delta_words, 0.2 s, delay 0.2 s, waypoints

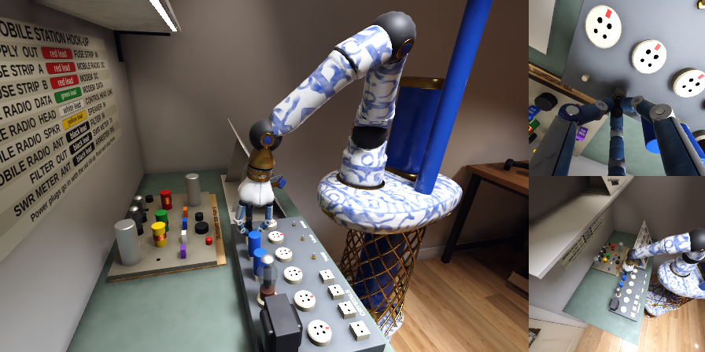R -28 401 574, -14 99 0, 23 4 -97, 10, tips 0 -12 146, 11 7 146, -11 6 146. Base. Camera 497, 1 40 92, 100 -3 0

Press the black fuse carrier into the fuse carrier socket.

R down 3 away 1 tipaway 0 close 1t500520488i475486481m524486481 B500500500
